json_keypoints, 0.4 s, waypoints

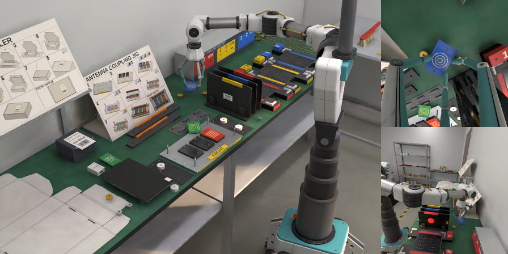R 696 -262 56, 0 -1 -100, -98 -22 0, 52, tips 0 -43 199, 21 16 199, -22 15 198. Base. Camera -221 1916 1368, 33 -77 -55, -92 -39 0
{"arm": {"points": [696.4, -261.0, 176.3, 731.4, -253.7, 56.3, 661.5, -269.7, 56.4], "thumb": [0.0, -43.4, 199.0], "index": [21.5, 15.5, 199.0], "middle": [-22.1, 15.3, 198.4]}, "base": [0.0, 0.0, 0.000]}

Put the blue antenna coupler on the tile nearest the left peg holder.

{"arm": {"points": [638.8, -101.4, 176.5, 662.3, -85.7, 56.5, 616.0, -118.4, 56.6], "thumb": [0.0, -38.1, 198.5], "index": [19.5, 11.3, 198.1], "middle": [-20.5, 12.0, 197.8]}, "base": [0.0, -0.3, 0.000]}
